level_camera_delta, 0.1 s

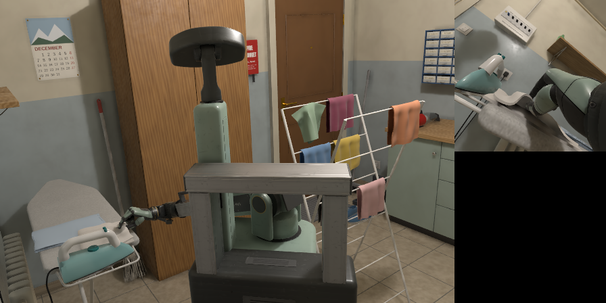R -505 743 1456, -72 51 -47, -44 -86 -26, 0, tips 14 45 122, 16 61 125, 7 45 63, -10 43 56. Camera 1656, -2 28 96, 100 7 0

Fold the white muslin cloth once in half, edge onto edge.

R499498500t504515494i502483494m500500500r500500500
